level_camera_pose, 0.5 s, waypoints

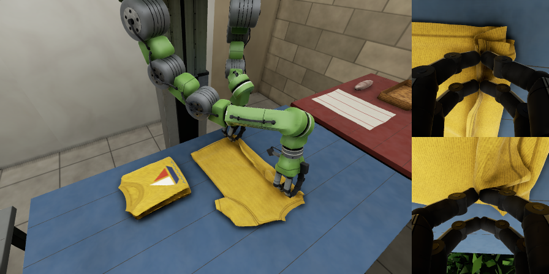R 296 554 348, 15 96 -26, 82 3 57, 0, tips 18 -8 144, 18 7 143, -18 4 143, -18 -5 143. L 139 571 640, 0 100 0, 81 0 58, 0, tips 19 7 144, 18 -8 143, -18 -8 143, -18 7 144. Base. Camera 612, 2 67 74, 100 -2 0
R574638337515596474582503557000t500500500i500500500m500500500r500500500 L535643410500600500581500558000t500500500i500500500m500500500r500500500 B500500500

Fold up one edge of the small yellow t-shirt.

R572645336514596476583502556000t500524485i500468479m500469479r500530479 L534646409500600500582500557000t500478486i500533478m500533478r500467477
